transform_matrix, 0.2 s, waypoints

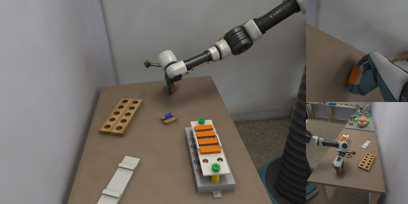R 269 -704 24, 0 1 -100, -91 -42 0, 39, tips 15 10 124, 15 84 125, 7 43 65, -10 41 57, -21 40 52. Base. Camera 1154 -41 667, -62 -56 -55, -62 78 -10
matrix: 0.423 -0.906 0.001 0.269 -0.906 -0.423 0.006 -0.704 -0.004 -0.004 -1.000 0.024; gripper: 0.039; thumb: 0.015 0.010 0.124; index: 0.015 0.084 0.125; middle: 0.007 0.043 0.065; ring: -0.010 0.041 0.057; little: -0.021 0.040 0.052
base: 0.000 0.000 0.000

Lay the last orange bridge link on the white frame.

matrix: 0.423 -0.906 0.000 0.268 -0.906 -0.423 0.005 -0.703 -0.005 -0.002 -1.000 0.023; gripper: 0.025; thumb: 0.016 0.028 0.122; index: 0.016 0.066 0.123; middle: 0.007 0.044 0.063; ring: -0.011 0.043 0.056; little: -0.021 0.041 0.051
